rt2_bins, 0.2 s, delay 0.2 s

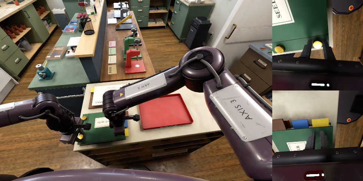R 346 107 46, 0 0 -100, -98 -21 0, 13. L 293 314 51, 0 0 -100, -100 4 0, 30. Base. Head 4 50. Camera 131 9 661, 63 5 -77, 7 -100 0

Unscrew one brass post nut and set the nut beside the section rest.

0 128 128 128 128 128 128 225 128 128 128 128 128 117 227 128 128 128 128 128
